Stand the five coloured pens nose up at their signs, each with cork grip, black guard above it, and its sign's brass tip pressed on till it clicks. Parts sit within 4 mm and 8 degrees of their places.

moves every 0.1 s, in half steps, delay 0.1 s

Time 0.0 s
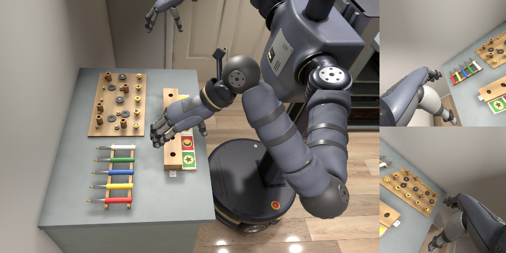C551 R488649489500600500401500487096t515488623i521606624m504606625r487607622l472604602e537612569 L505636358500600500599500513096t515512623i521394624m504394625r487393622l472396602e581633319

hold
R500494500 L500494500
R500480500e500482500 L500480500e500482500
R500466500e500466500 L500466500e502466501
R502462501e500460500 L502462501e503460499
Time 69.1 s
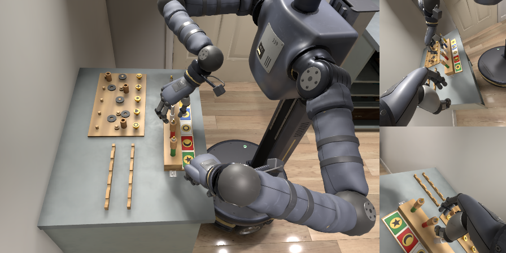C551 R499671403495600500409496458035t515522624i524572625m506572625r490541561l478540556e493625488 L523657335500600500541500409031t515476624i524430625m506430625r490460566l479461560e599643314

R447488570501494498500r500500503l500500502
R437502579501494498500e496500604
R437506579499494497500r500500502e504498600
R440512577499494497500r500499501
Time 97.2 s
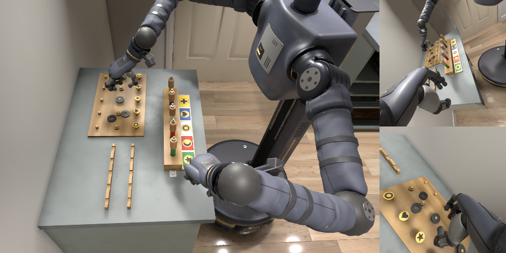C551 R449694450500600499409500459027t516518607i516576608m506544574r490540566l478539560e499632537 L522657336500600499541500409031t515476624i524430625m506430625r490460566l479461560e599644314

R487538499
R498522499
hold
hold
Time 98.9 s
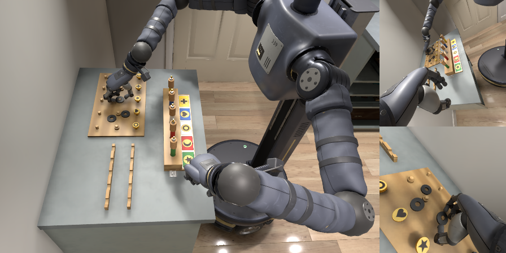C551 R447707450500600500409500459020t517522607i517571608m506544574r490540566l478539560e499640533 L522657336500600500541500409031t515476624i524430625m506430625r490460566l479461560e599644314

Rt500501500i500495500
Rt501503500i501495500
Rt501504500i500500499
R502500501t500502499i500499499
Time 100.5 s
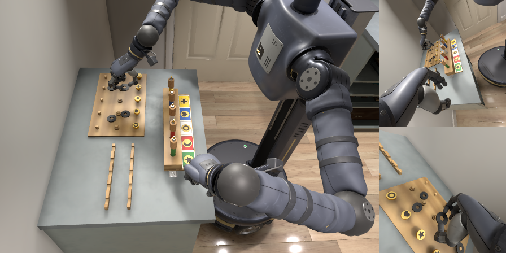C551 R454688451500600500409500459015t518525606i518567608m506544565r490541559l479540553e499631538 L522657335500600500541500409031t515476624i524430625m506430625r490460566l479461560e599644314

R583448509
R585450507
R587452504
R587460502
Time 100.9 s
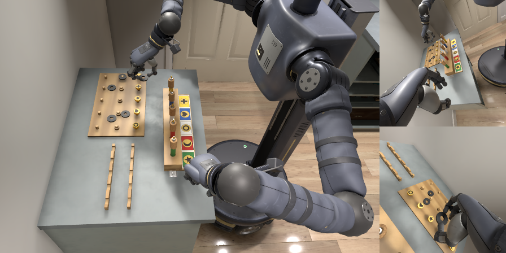C551 R473677452499600500409500459016t518525606i518567608m506545564r490541558l478541552e501626543 L522657336500600500541500409031t515476624i524430625m506430625r490460566l479461560e599644314

R586472499
R581486497e494488487
R565496504e497492497
R549502513e502498505
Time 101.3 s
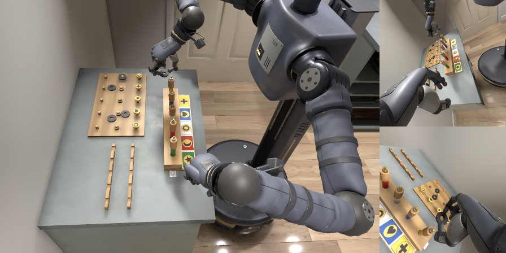C551 R491671452499600500409500459016t518525606i518567608m506545564r490541558l478541552e501623543 L522657335500600500541500409031t515476624i524430625m506430625r490460566l479461560e599644314

R527504513
hold
hold
hold
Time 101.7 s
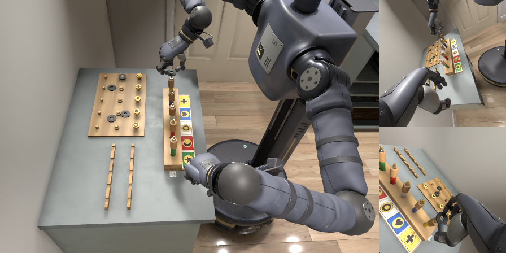C551 R496672454500600500409500459016t518525606i518567608m506545564r490541558l478541552e502623544 L522657336500600500541500409031t515476624i524430625m506430625r490460566l479461560e599644314

hold
hold
R502508501493500495500
R501516503487500490500
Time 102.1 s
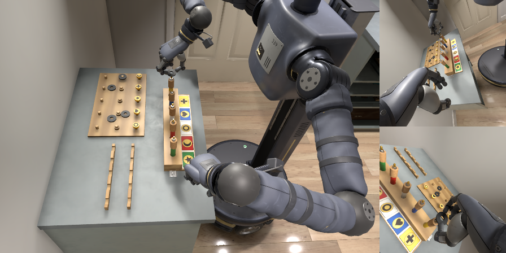C551 R496672454501600500409500459016t518525606i518567608m506545564r490541558l478541552e502623544 L522657336500600500541500409031t515476624i524430625m506430625r490460566l479461560e599644314

R499522502490500494500
R499522502
R500520500
R500518500
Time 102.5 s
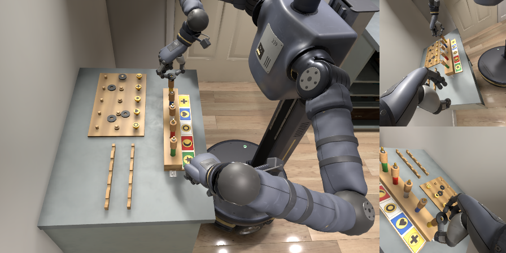C551 R496677454504600494409501459016t518525606i518567608m506545564r490541558l478541552e504627548 L522657336500600500541500409031t515476624i524430625m506430625r490460566l479461560e599644314

R500514500
R500510500
hold
R500502500
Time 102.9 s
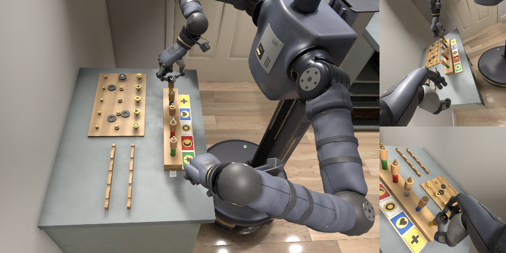C551 R496679454504600494409501459016t518525606i518567608m506545564r490541558l478541552e504629548 L522657336500600500541500409031t515476624i524430625m506430625r490460566l479461560e599644314

hold
hold
Rt499502499i500496498r500501500
Rt500501500i500499500
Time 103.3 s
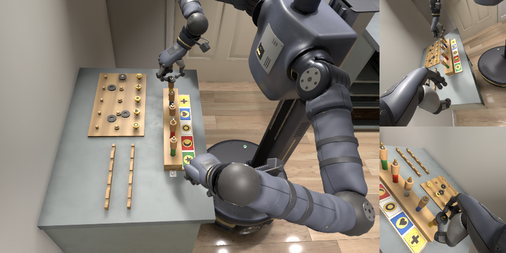C551 R496679454504600494409501459016t518525606i518567608m506545564r490541558l478541552e504629548 L522657335500600500541500409031t515476624i524430625m506430625r490460566l479461560e599644314

Rt500499500i500501500r500499500
Rt500497500i500502500r500499500
R500500500t500496500i500504500
Rt499493500i499508500m500499503r500500502l500499502
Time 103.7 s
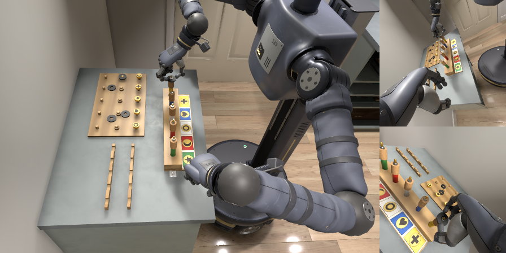C551 R496680454504600494409501459018t517523607i517569608m506545564r490541558l478541552e504629548 L522657336500600500541500409031t515476624i524430625m506430625r490460566l479461560e599644314

Rt499495500m500499505r500498503l501498503
Rm500500506r500499506l500499505
R500494500m500500506
R500476500l500500503
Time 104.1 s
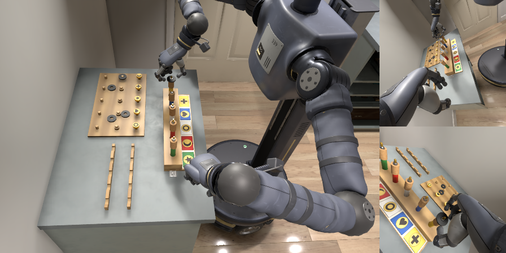C551 R496679454504600494409501459027t517518607i516576608m506544570r490539562l478539556e504629548 L522657336500600500541500409031t515476624i524430625m506430625r490460566l479461560e599644314

R497456503m500499503r500500502
R478454513r500500502l501500502
R456466526502500501500m500500501
R434486538504500501500e525486540
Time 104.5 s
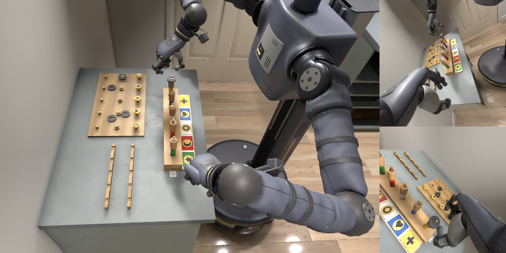C551 R493671456504600494409501459027t516518607i516576608m506543574r490540565l479539559e505625549 L523657335500600500541500409031t515476624i524430625m506430625r490460566l479461560e599644314

R417506549e530496538
R413524552504500501500e529504537
R416538551503500503500e523512524
R420546546503500503500e516514519
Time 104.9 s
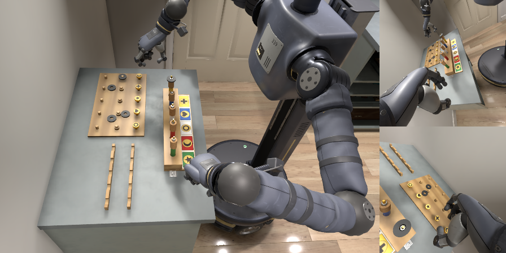C551 R475674466503600497409502459027t516518607i516576608m506544574r490540566l479539559e511624557 L522657336500600500541500409031t515476624i524430625m506430625r490460566l479461560e599644314

R421552544503500503500
R421554542
R423554543501500503500
R428560543503500503500
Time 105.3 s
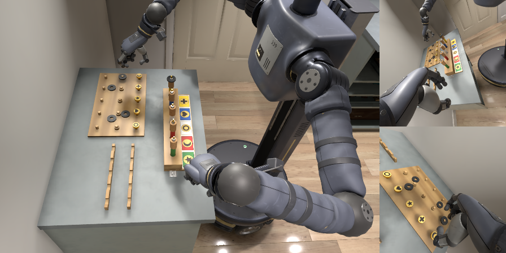C551 R457685476502600498409501459027t516518607i516576608m506544574r490540566l479539559e513627560 L522657335500600500541500409031t515476624i524430625m506430625r490460566l479461560e599644314

R434562538503500503500
R456560526
R478552513
R492530503
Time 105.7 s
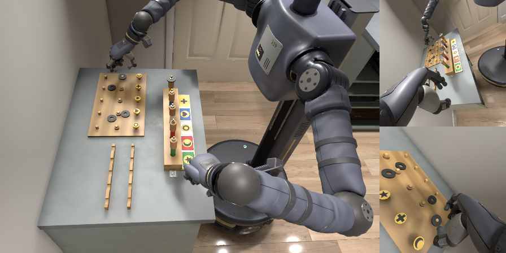C551 R445698483501600500409501459027t516518607i516576608m506544574r490540566l479539559e513632558 L522657336500600500541500409031t515476624i524430625m506430625r490460566l479461560e599644314

hold
hold
hold
R500516500e499500497
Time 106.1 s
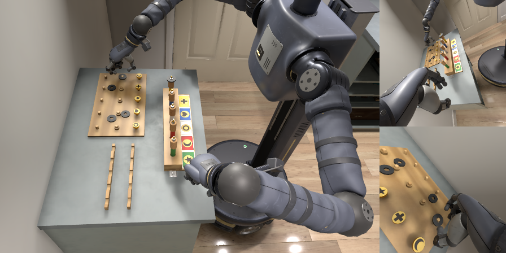C551 R444701484500600500409500459027t516518607i516576608m506544574r490540566l479539559e512634558 L522657336500600500541500409031t515476624i524430625m506430625r490460566l479461560e599644314

R502532501499500502500e498506495
R502530501
R500518500
hold
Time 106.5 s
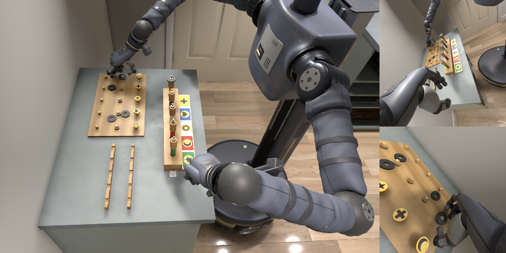C551 R444706484500600500409499459027t516518607i516576608m506544574r490540566l479539559e512635557 L522657336500600500541500409031t515476624i524430625m506430625r490460566l479461560e599644314

hold
hold
Rt500505500i500495500
hold
Ri500495500
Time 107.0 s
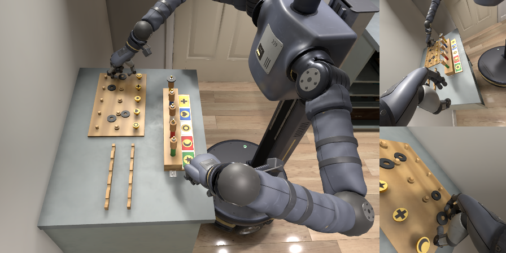C551 R444707484500600500409499459024t516520607i516573608m506544574r490540566l479539559e512635557 L522657336500600500541500409031t515476624i524430625m506430625r490460566l479461560e599644314

Rt500502500i501495500
Ri501495500
Rt500498500i501495500
Rt500496500i501495500
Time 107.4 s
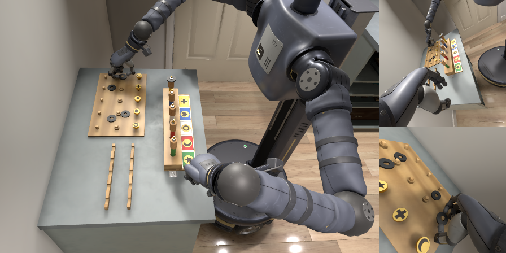C551 R444707484500600500409499459018t516523607i517567608m506544574r490540566l479539559e512635557 L522657336500600500541500409031t515476624i524430625m506430625r490460566l479461560e599644314

Rt500501500i500498499
Rt500505499i500496498m500500497r500501498l500500498
Rr500500497
Rt501504499i501495498m500500497r500500497l501500497
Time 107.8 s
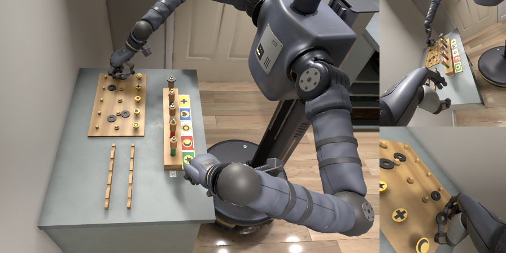C551 R444706484499600500409499459016t516524606i517566608m506544573r490540565l479539558e512635557 L522657335500600500541500409031t515476624i524430625m506430625r490460566l479461560e599644314

Rm500500497r500500497
R502498501m500500497r500500497l501501498
R503492499t500503499m500500497r500500497l500500498
R503484499m500500497r500500497l500500498
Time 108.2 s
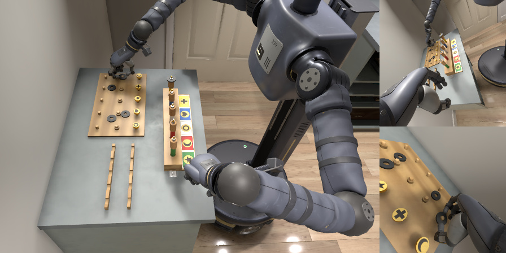C551 R444706484500600500409500459015t517525607i518567609m506544569r490540561l479540555e512635557 L522657336500600500541500409031t515476624i524430625m506430625r490460566l479461560e599644314

R503478499m500500497r500501498l500500498
R503470499
R501454498m500501498r500501499l500501499
R514442486
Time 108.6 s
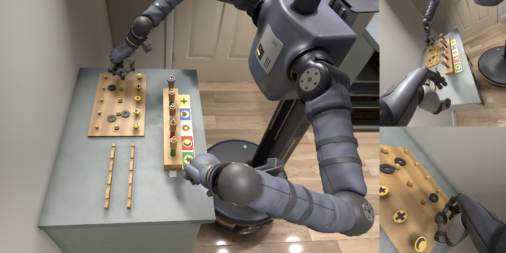C551 R445701484500600500409499459015t517525607i518567609m506544566r490541559l479540553e512634558 L522657336500600500541500409031t515476624i524430625m506430625r490460566l479461560e599644314

R539436466r500501499l500501499
R558438450
R566446440e486480486
R571456438
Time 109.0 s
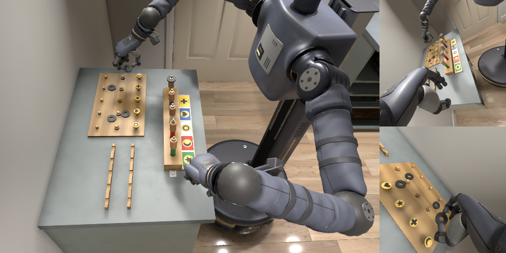C551 R454687475499600500409499459016t517525607i518567608m506545565r490542558l478541552e512630558 L522657336500600500541500409031t515476624i524430625m506430625r490460566l479461560e599644314

R572460436
R572460436
R573460434
R573462434e465482448
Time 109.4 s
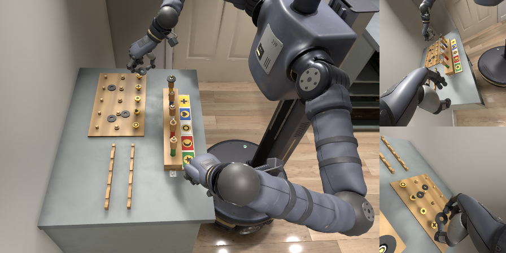C551 R470678461499600500409499459016t517525607i518567608m506545565r490542558l478541552e508627553 L522657336500600500541500409031t515476624i524430625m506430625r490460566l479461560e599644314

R574468432
R576478431
R577488429
R570496437
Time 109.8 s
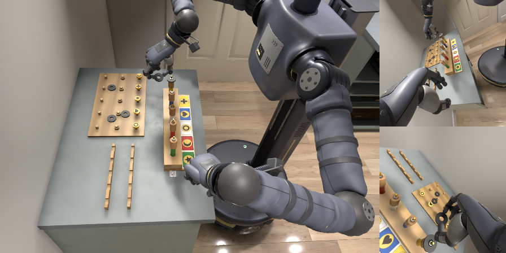C551 R487672446499600500409499459016t517525607i518567608m506545565r490542558l478541552e499624539 L522657336500600499541500409031t515476624i524430625m506430625r490460566l479461560e599644314

R556502451e476494429
R536502469e486494454 Le496506500
R515500489
hold
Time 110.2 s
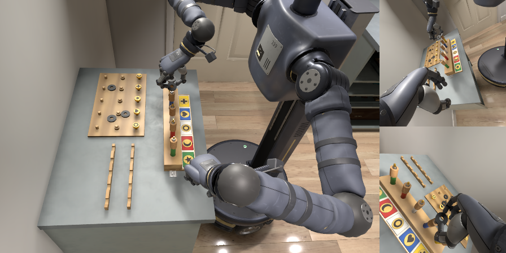C551 R497672436499600500409499459016t517525607i518567608m506545565r490542558l478541552e494624524 L522657335500600500541500409031t515476624i524430625m506430625r490460566l479461560e598645314

hold
hold
R497498501495500496500
R497498503490500492500
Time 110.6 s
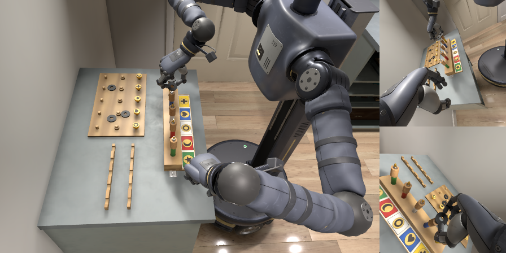C551 R497672437500600499409500459016t517525607i518567608m506545565r490542558l478541552e494624524 L522657336500600500541500409031t515476624i524430625m506430625r490460566l479461560e598645314

R497496507484500487500
R494496510478500485500
R494496510478500485500
R497498507482500486500
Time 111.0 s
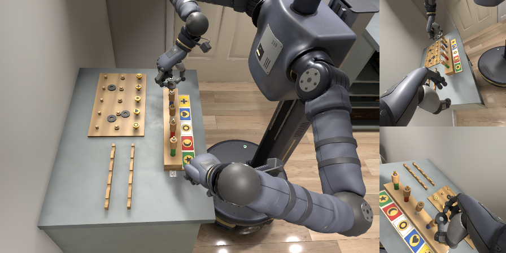C551 R497671438510599486409503459016t517525607i518567608m506545565r490542558l478541552e497627533 L522657336500600500541500409031t515476624i524430625m506430625r490460566l479461560e598645314

R500500500487500490500
R504502495493500495500
R503502497
hold
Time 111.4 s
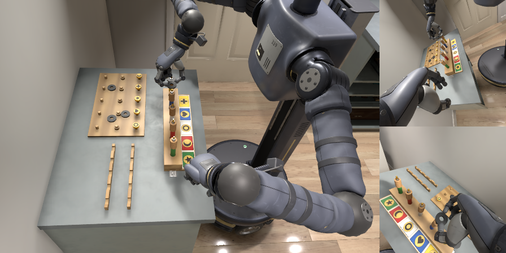C551 R497671437516596478409505458016t517525607i518567608m506545565r490542558l478541552e499630539 L522657336500600500541500409031t515476624i524430625m506430625r490460566l479461560e598645314

hold
hold
R502510501494500498500
R503520499489500496500
R500522500
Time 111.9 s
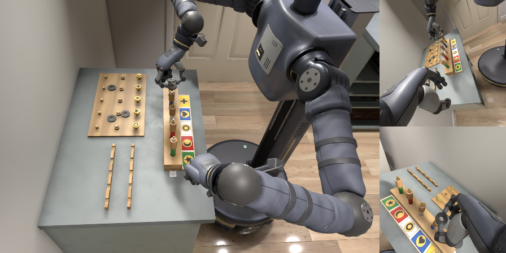C551 R497673437517595475409505458016t517525607i518567608m506545565r490542558l478541552e500631539 L522657335500600500541500409031t515476624i524430625m506430625r490460566l479461560e598645314

R500522500
R500520500
R500518500
R500514500t499502498r499501499
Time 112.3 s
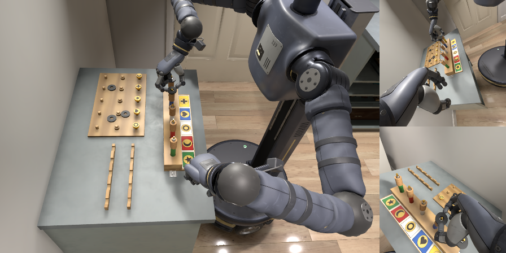C551 R497677437517595473409505458016t517525607i518567608m506545565r490542558l478541552e501635541 L522657335500600500541500409031t515476624i524430625m506430625r490460566l479461560e598645314

R500510500
R500506500
hold
hold
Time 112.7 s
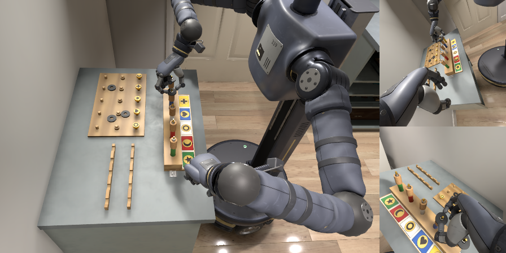C551 R497679437517595473409505458016t517525607i518567608m506545565r490542557l478541552e501636541 L522657336500600500541500409031t515476624i524430625m506430625r490460566l479461560e598645314

Rt499501499i500497499
Rt500500501i500499500
R500498500t500498500i500502500
Rt500497500i500503500
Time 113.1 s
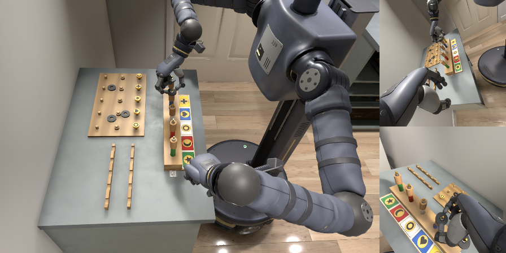C551 R497679437517595473409505458016t517525607i517567608m506545565r490542557l478541552e501636541 L522657336500600500541500409031t515476624i524430625m506430625r490460566l479461560e598645314

Rt499494500i499507500m500500502r500499501l500500501
Rt499494500i499508500m500499505r500498503l500499504
Ri499506499m500500506r501497504
Rm500500506r500499506l500500503
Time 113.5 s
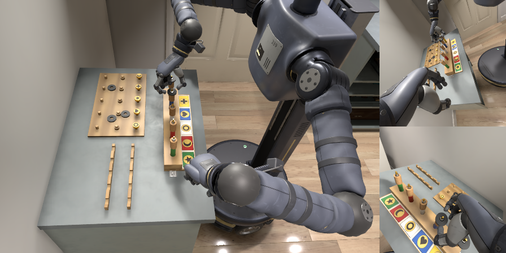C551 R497679437517595473409505458026t516518607i517574608m506544568r490541559l478540554e501636541 L522657336500600500541500409031t515476624i524430625m506430625r490460566l479461560e598645314

Rm500500505l501499503
Rr500501503l501499503
R499488502r500500502l501499503
R499466502e497474503
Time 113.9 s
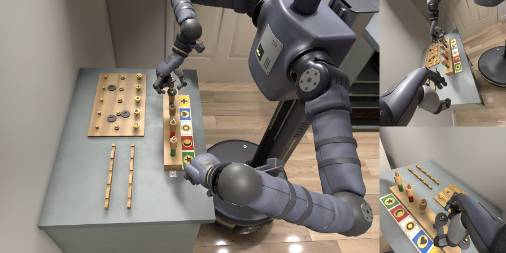C551 R497679437517595473409505458028t516517607i516576607m506544574r490540565l479539558e501636541 L522657336500600500541500409031t515476624i524430625m506430625r490460566l479461560e598645314

R488456498502502501500r500500501
R468460494506508502500
R442478488509514504500t500501500
R419502481513518505500
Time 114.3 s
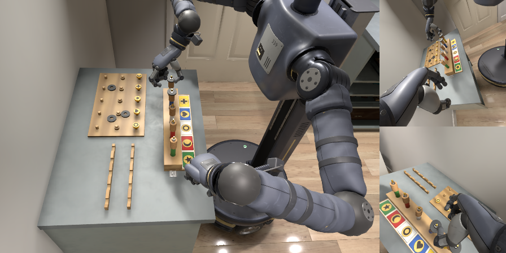C551 R492670436515596475408505462028t516517607i516576607m506544574r490540566l479539560e500630539 L523657336500600499541500409031t515476624i524430625m506430625r490460566l479461560e599644314

R409522480515520506500e479494449
R410536482514522508500e482500448
R414546484514522508500e484508447
R417554483514520508500
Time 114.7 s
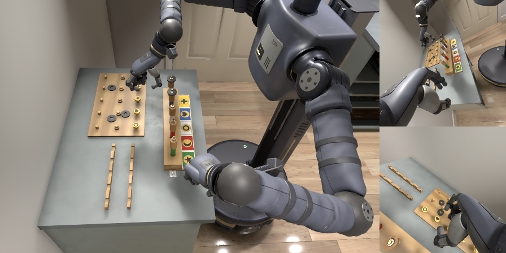C551 R472676432508598484403504478027t516518607i516576607m506544574r490540566l479539560e496629529 L522657335500600499541500409031t515476624i524430625m506430625r490460566l479461560e599644314

R417556483512520507500
R419558483513520505500
R421562482513518505500
R425566484512518507500e497524430
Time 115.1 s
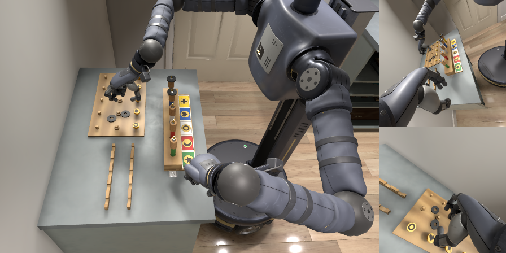C551 R454688429503600494400503493027t516518607i516576607m506544574r490540566l479539560e493633515 L522657336500600499541500409031t515476624i524430625m506430625r490460566l479461560e599644314

R442564488510514506500e501522442
R466558493505508504500e504522463
R484542498501504503500
R496518500
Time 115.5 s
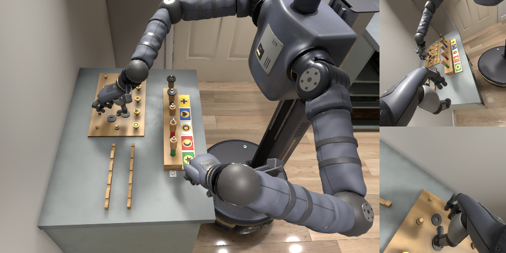C551 R443702427500600500400500501027t516518607i516576607m506544574r490540566l479539560e493638503 L522657335500600500541500409031t515476624i524430625m506430625r490460566l479461560e599644314

hold
hold
hold
R500520500
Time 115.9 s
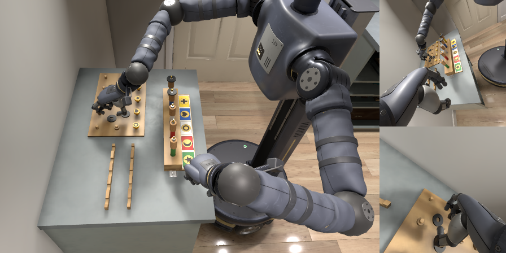C551 R443703427500600500400500502027t516518607i516576607m506544574r490540566l479539560e493639502 L522657335500600500541500409031t515476624i524430625m506430625r490460566l479461560e599644314

R500536500
R500532500
R499518502
hold
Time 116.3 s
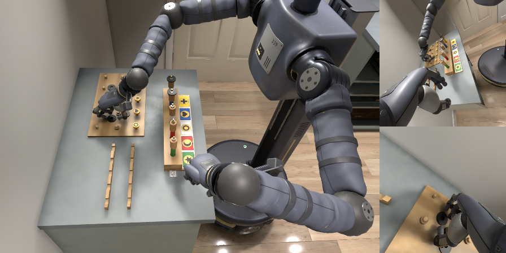C551 R443709426500600500400500502027t516518607i516576607m506544574r490540566l479539560e494642501 L522657335500600500541500409031t515476624i524430625m506430625r490460566l479461560e599644314

R499502502
hold
R500500500
Rt501504499i501496500
Rt501505499i501495500
Rt501504500
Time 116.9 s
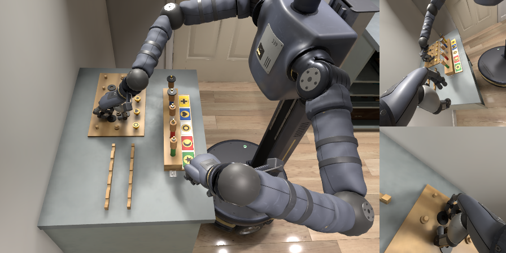C551 R443709427500600500400500502026t516519607i516575607m506544574r490540566l479539560e494643501 L522657335500600500541500409031t515476624i524430625m506430625r490460566l479461560e599644314

Ri500495500
Ri500495500
Rt500501500i500495500
Rt500502500i500501500
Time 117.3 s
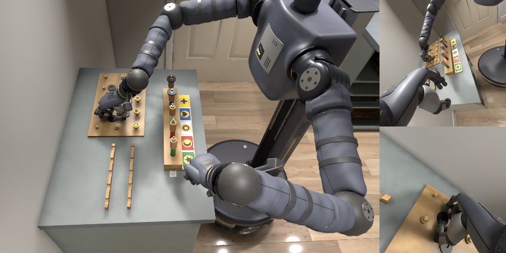C551 R443709427500600500400500502019t517523607i517569607m506544574r490540566l479539560e494643501 L522657336500600500541500409031t515476624i524430625m506430625r490460566l479461560e599644314

Rt500501499i500499499l500500499
Rt500502499i500497499m500500497r500500497l500500497
R500494500
R500486500t500503499i500496499m500500497r500500497l501500497
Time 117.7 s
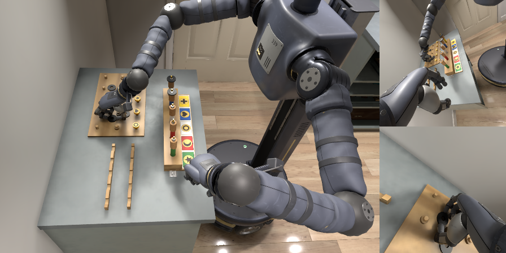C551 R443709427500600500400500502018t517523606i517568607m506544573r490540565l479539559e494643501 L522657335500600500541500409031t515476624i524430625m506430625r490460566l479461560e599644314

R500482500m500500497r500500497l501501498
R500478500501498498500m500500497l500501498
R502464501r500501498
R511448500500498500500t500501500
